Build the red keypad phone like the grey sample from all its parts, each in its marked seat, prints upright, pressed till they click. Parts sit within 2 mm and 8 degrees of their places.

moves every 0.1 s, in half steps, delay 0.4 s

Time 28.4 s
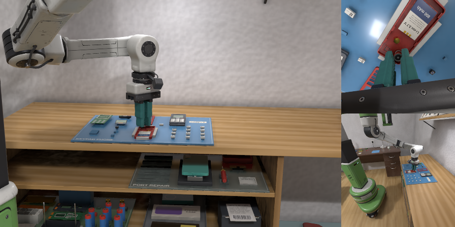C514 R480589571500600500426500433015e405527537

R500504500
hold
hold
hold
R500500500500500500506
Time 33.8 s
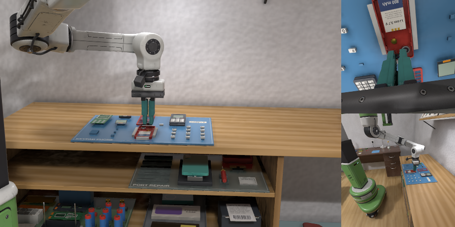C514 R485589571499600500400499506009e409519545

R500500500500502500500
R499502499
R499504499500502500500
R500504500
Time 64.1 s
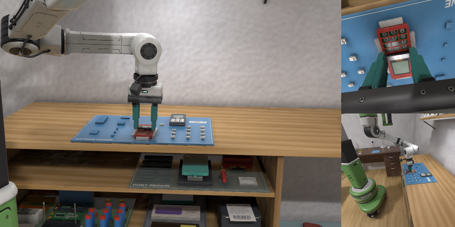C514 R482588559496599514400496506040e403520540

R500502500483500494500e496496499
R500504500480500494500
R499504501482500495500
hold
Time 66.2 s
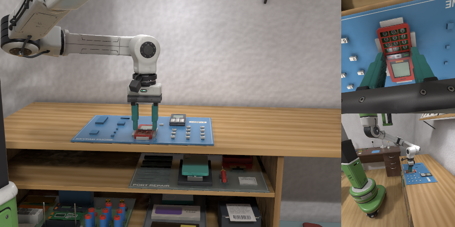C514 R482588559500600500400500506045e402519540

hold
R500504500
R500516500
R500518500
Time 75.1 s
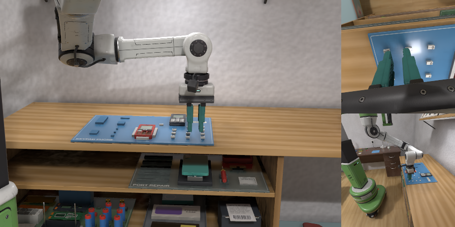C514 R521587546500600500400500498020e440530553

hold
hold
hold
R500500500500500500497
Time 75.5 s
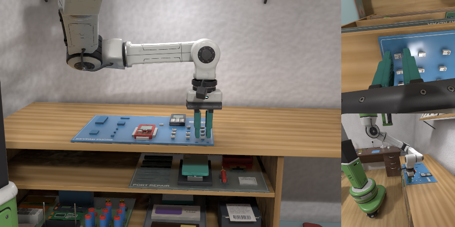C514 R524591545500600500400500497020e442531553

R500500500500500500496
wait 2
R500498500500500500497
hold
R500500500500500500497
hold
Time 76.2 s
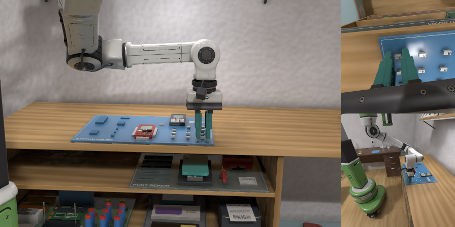C514 R524591545500600500400500497016e441531553

hold
R486484503
R466472508500502500500
R436474515500504500500e434476495
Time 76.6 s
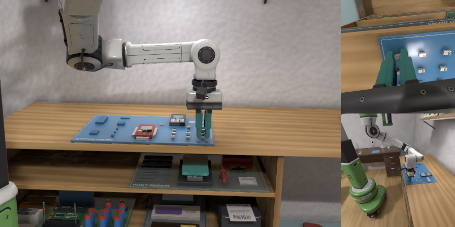C514 R524591545500600500400500497012e441531553

R412486521500506500500e410474484
R399494525500508500500e399476473
R398498524500508500500e399476464
R398500524500508500500e403472460
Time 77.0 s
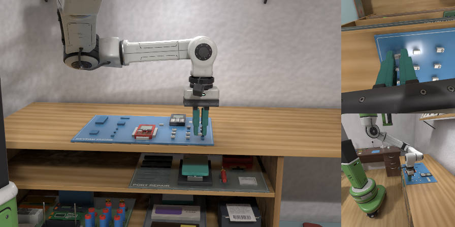C514 R519587547500600500400500498012e434528552

R401502524499508501500e412472458
R419506517e431480461
R442508512500504500500e451486470
R469508508
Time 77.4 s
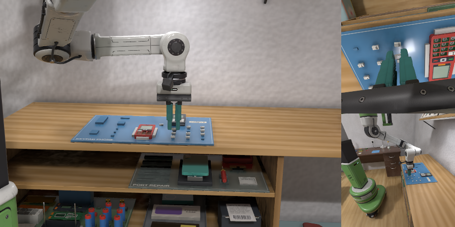C514 R498586552500600500400500503012e413523545

hold
hold
hold
hold
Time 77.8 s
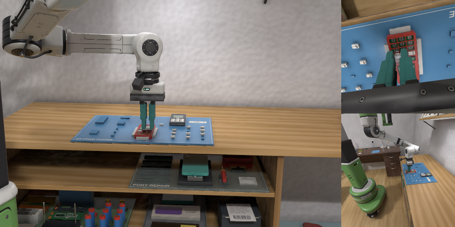C514 R482588555500600500400500507012e401520538

hold
R501498501
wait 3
R500502500
R500504500
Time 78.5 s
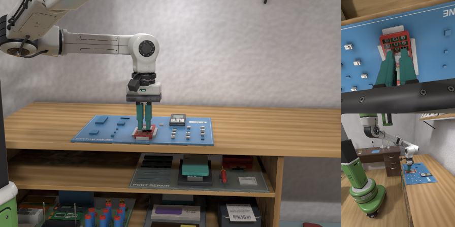C514 R482588556500600500400500507012e402520539

R501506499
R501506499
R500504500
hold
hold
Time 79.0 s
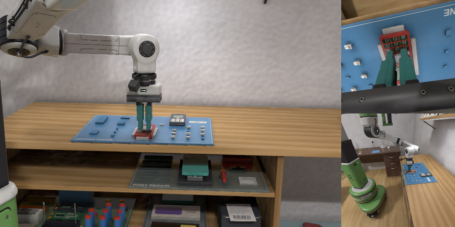C514 R482588556500600500400500507012e402520539

R500498500
R500496500
R500496500
hold
R500498500
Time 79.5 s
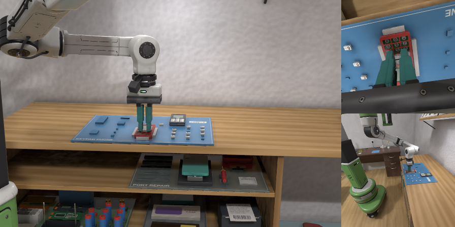C514 R482589556500600500400500507012e402520538

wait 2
R500500500
R500502500
R500504500
R500504500
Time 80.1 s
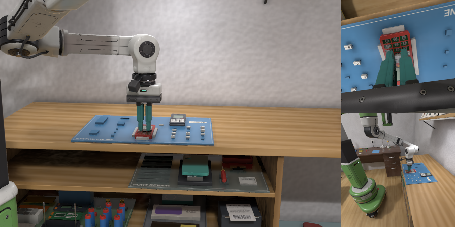C514 R482588556500600500400500507012e402520539

hold
hold
R500498500
R500496500
R500496500
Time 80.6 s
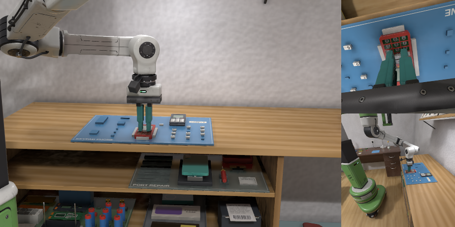C514 R482589556500600500400500507012e402520538

hold
hold
hold
R500500500
R500502500
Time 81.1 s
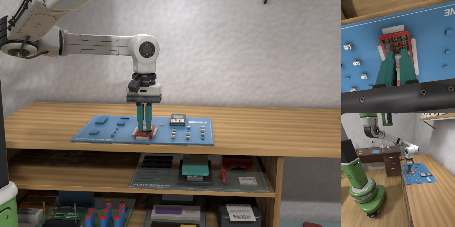C514 R482588556500600500400500507012e402520539

R500504500
R499504499
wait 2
R500498500
R500494500
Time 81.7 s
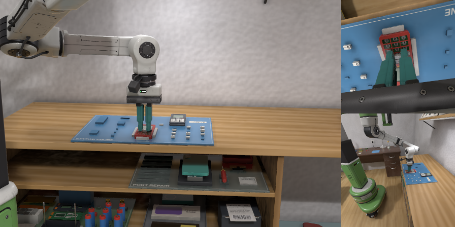C514 R482589556500600500400500507012e402521538

hold
hold
hold
hold
R501502499
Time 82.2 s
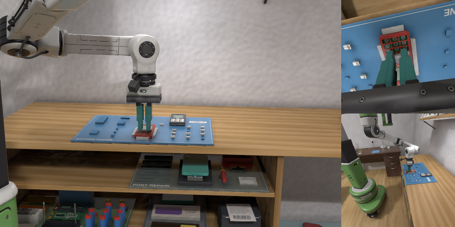C514 R482588556500600500400500507012e402520538

R501504499
R500504500
hold
R500502500
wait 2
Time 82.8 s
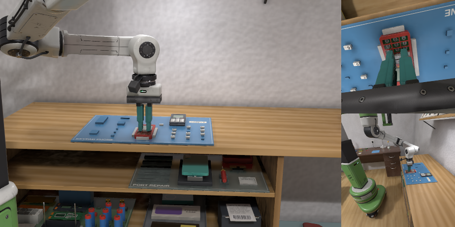C514 R482589556500600500400500507012e402521538

R499498499
R499496499
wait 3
R500502500
R500504500
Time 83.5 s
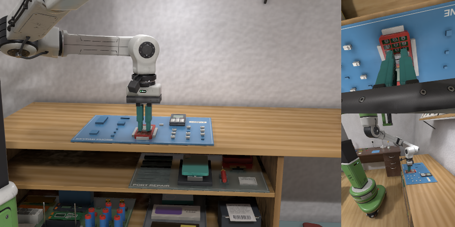C514 R482589556500600500400500507012e402520538

hold
hold
hold
R501500499500498500508
hold
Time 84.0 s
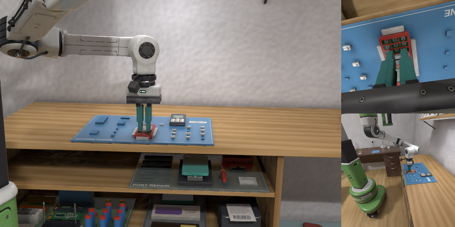C514 R482589556500600500400500507012e402521538

hold
hold
hold
hold
R504496499
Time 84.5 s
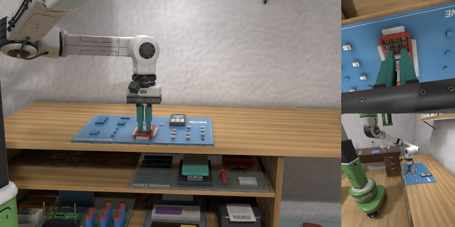C514 R482589556500600500400500506018e402521538

R513488499
R518488499
R516498499
R507510499
R501516499
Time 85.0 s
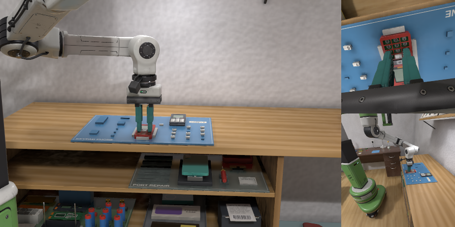C514 R483589555500600500400500506020e403521539

R500514500
hold
hold
R501498499
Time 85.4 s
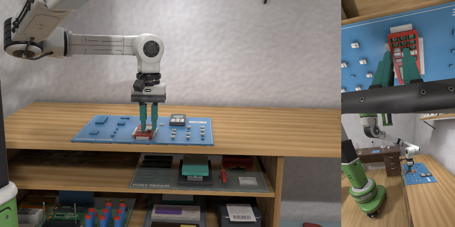C514 R485589555500600500400500506020e404522540

R503486503
R507482518
R512486541e517482523
R519492563
R523494575
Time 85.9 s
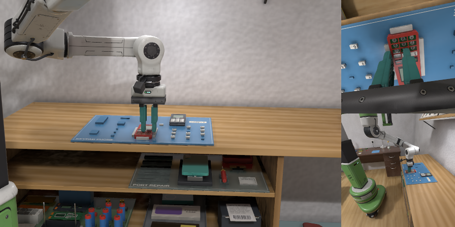C514 R485589555500600500400500506020e405522540

R526498581
R524500580
R520506567
R513514548
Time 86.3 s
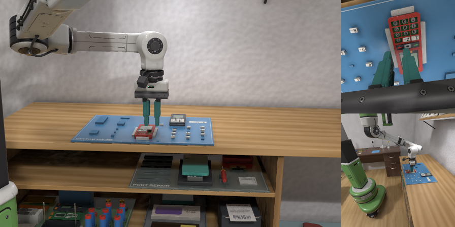C514 R488586565500600500400500506020e410519546

R508524526e518502507
R503528509
R500520500
hold
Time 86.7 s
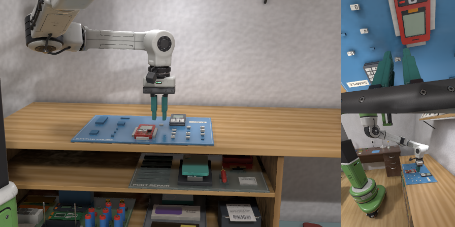C514 R493587581500600500400500507020e417519550

hold
hold
R500500500500500500497
R500500500500500500496
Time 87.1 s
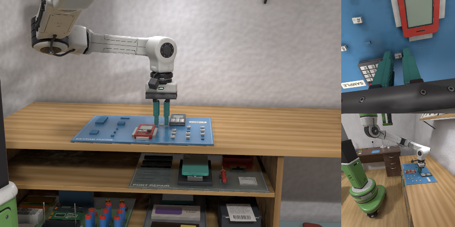C514 R494592583500600500400500506020e419520550

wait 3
R500498500500500500497
hold
R500498500500500500497
hold
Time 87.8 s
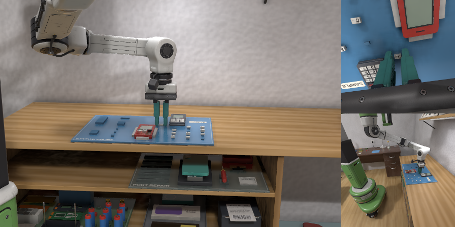C514 R494592583500600500400500506016e419520550

hold
R500482500
R499468496
R493470479
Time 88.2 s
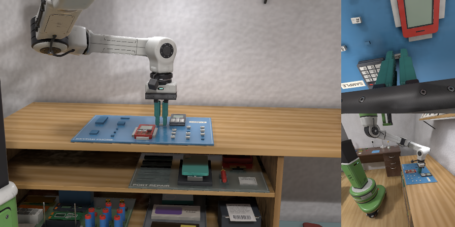C514 R494592583500600500400500506012e419520550

R488484459
R481494437e468500481
R479498423
R476498418
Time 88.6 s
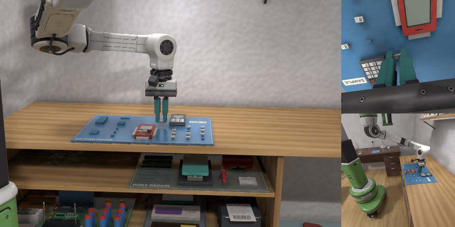C514 R493588582500600500400500506012e417518550

R477500419
R481504435
R487510452
R493508473
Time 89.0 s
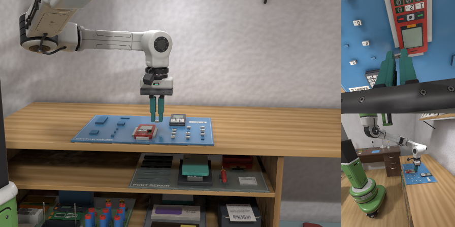C514 R489586568500600500400500506012e409519545

hold
hold
R500500500
hold
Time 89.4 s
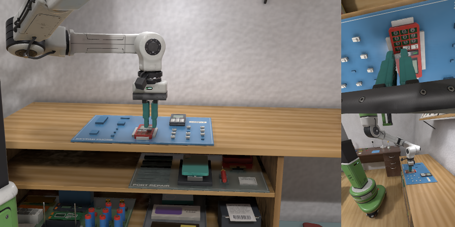C514 R486588556500600500400500506012e405522540

hold
R497502500
R497506500
R500508500e501496504
R500506500e504496504
R500502500
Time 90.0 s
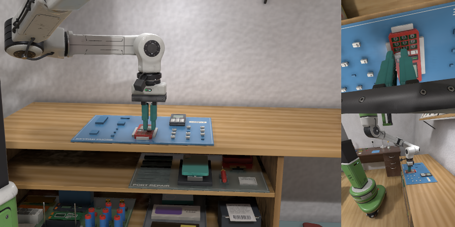C514 R486588555500600500400500507012e404522540

R500500500500502500500
hold
hold
R500500500500500500508
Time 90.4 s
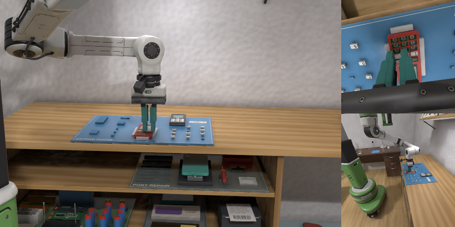C514 R485589555500600500400500506012e405521540

hold
hold
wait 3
R501498499
R510492499
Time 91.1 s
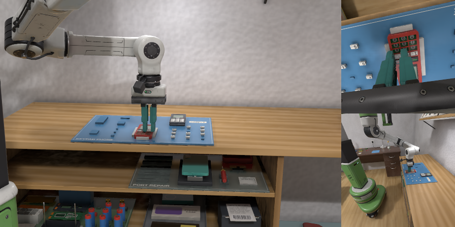C514 R485589555500600500400500507015e405521540

R518486499
R517492497
R510504499
R506514500
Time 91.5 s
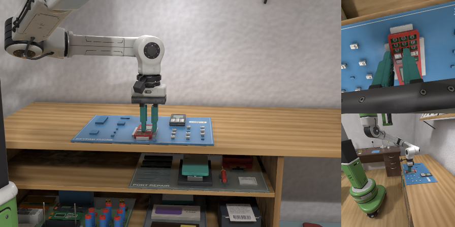C514 R486589555500600500400500507020e405521541

R503516500
R500510500
R499508499
hold
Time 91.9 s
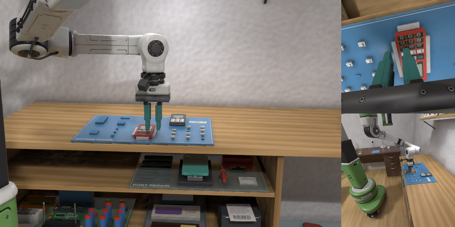C514 R489588555500600500400500507020e408522542

hold
R499498499
R504488499
R527482499
R555484499
